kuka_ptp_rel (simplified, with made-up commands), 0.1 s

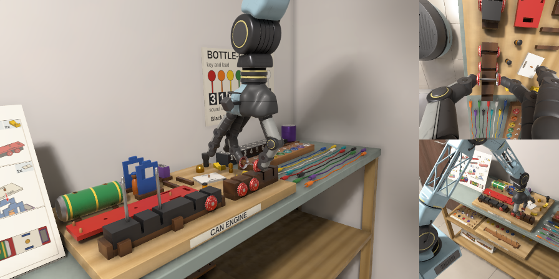R joints 6 41 1 109 2 25 -14, 705 -56 106, 8 1 -100, 99 12 8, 45, tips 0 -36 176, 30 104 172, 0 32 177, -30 104 172. Torso joints 596. Camera 229 402 280, 80 -57 -19, -59 -81 -6

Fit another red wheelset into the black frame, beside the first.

PTP_REL {A1 -2.15, A2 -0.44, A3 -0.33, A4 0.50, A5 0.16, A6 -0.09, A7 1.77}
GRIP(30.1)
SET_middle({middle_x 0.0, middle_y 1.1, middle_z 0.6})
